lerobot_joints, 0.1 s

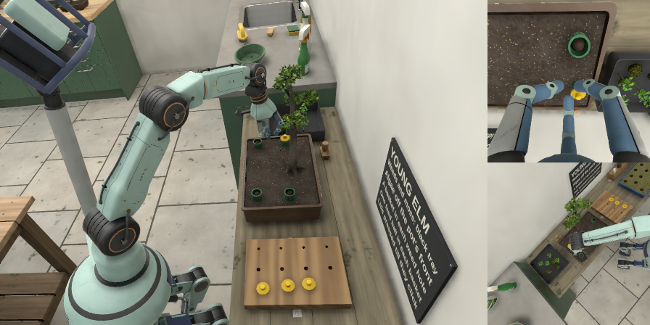R joints -18 29 66 -13 69 -7, 584 146 162, 14 -11 -98, 87 49 7, 21, tips 0 -18 146, 15 10 146, -17 10 147. Torso joints 160. Base. Camera 118 -694 911, 28 68 -68, 87 -47 -12
{"j1.pos": -17.9, "j2.pos": 29.3, "j3.pos": 66.1, "j4.pos": -12.8, "j5.pos": 68.7, "j6.pos": -7.2, "grip.pos": 15, "thumb_x.pos": 0.0, "thumb_y.pos": -17.7, "thumb_z.pos": 145.6, "index_x.pos": 14.9, "index_y.pos": 9.6, "index_z.pos": 145.9, "middle_x.pos": -17.3, "middle_y.pos": 9.7, "middle_z.pos": 146.9, "t1.pos": 159.8, "forward.pos": 0.0, "left.pos": 0.0, "turn_left.pos": 0.0}

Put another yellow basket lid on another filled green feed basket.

{"j1.pos": -16.7, "j2.pos": 21.2, "j3.pos": 80.4, "j4.pos": -8.9, "j5.pos": 64.0, "j6.pos": -8.8, "grip.pos": 15, "thumb_x.pos": 0.0, "thumb_y.pos": -18.2, "thumb_z.pos": 145.7, "index_x.pos": 15.3, "index_y.pos": 9.9, "index_z.pos": 146.1, "middle_x.pos": -17.1, "middle_y.pos": 9.4, "middle_z.pos": 146.9, "t1.pos": 159.8, "forward.pos": 0.0, "left.pos": 0.2, "turn_left.pos": 0.0}
